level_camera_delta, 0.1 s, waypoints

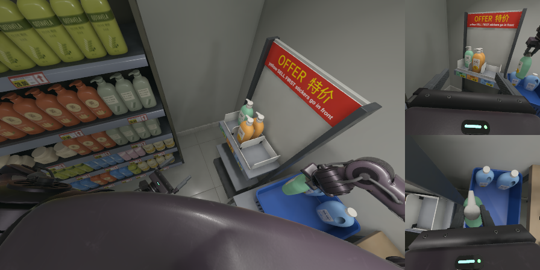R 461 575 158, 43 87 26, 53 -1 -85, 35. L -102 586 207, 73 0 69, 69 0 -73, 110. Base. Camera 1020, 0 84 55, 100 0 0

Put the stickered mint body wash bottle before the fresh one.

R439455547501466500490 L500500500500500501500 B500500500
